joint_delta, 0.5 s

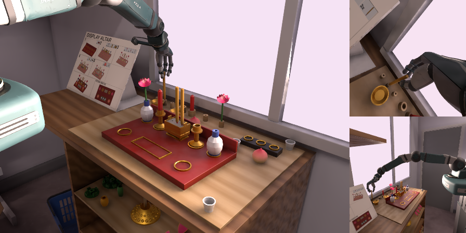R joints -3 73 45 25 0, 837 60 149, -1 0 -100, 100 6 -1, 19, tips 15 30 124, 23 63 125, 6 65 125. Torso joints 828. Base. Camera -196 -553 509, 80 43 -42, 48 -88 1

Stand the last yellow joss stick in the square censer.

R500508497494500489t500505500i500496500m500494501 B500500500
